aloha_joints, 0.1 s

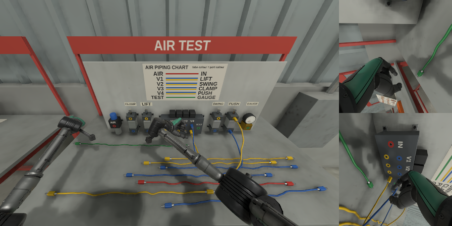R joints 50 -3 -52 68 -26 -101 20, 577 -88 956, -2 -77 -63, 100 -1 -1, 13, tips 15 28 124, 15 66 125, 6 44 75, -10 40 66, -22 39 60. L joints 32 36 -8 77 -6 -60 -14, 597 553 955, 1 76 -65, -100 2 1, 13, tips 15 -27 124, 15 -66 125, 6 -43 74, -10 -41 66, -21 -40 59. Torso joints 318. Base. Head 0 30. Camera 117 0 1395, 84 0 -54, 0 -100 0
[0.551, 0.627, -0.137, 1.337, -0.096, -1.053, -0.240, 0.13, 0.015, -0.027, 0.124, 0.015, -0.066, 0.125, 0.006, -0.043, 0.074, -0.010, -0.041, 0.066, -0.021, -0.040, 0.059, 0.878, -0.044, -0.915, 1.194, -0.448, -1.766, 0.346, 0.13, 0.015, 0.028, 0.124, 0.015, 0.066, 0.125, 0.006, 0.044, 0.075, -0.010, 0.040, 0.066, -0.022, 0.039, 0.060, 0.318, 0.000, 0.000, 0.000, -0.002, 0.520]

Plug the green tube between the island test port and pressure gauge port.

[0.551, 0.603, -0.153, 1.270, -0.131, -0.982, -0.207, 0.13, 0.016, -0.027, 0.124, 0.015, -0.066, 0.125, 0.006, -0.043, 0.074, -0.010, -0.041, 0.065, -0.021, -0.040, 0.060, 0.890, -0.026, -0.980, 1.145, -0.396, -1.726, 0.417, 0.13, 0.015, 0.028, 0.125, 0.015, 0.067, 0.125, 0.006, 0.044, 0.075, -0.010, 0.040, 0.066, -0.021, 0.039, 0.060, 0.319, 0.000, 0.000, 0.000, 0.001, 0.518]
